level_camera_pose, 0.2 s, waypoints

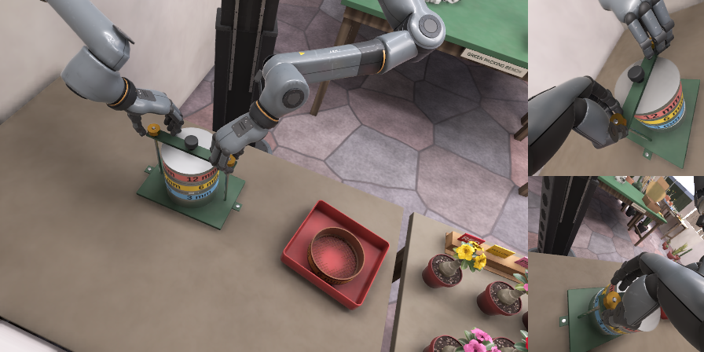R -166 638 560, 0 100 0, 87 0 50, 46, tips 17 15 123, 26 78 125, 6 78 125, -15 78 121. L 11 640 488, -1 100 1, 87 0 50, 19, tips 19 -28 123, 25 -63 125, 6 -64 125, -13 -57 121. Base. Camera 1639, 12 82 57, 99 -14 0
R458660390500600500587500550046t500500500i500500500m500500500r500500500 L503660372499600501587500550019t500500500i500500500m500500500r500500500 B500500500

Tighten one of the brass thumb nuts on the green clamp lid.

R458660390500600500587500549047t500499500i500501500 L503660371499600501591501542004t500468486i498519492m500512495
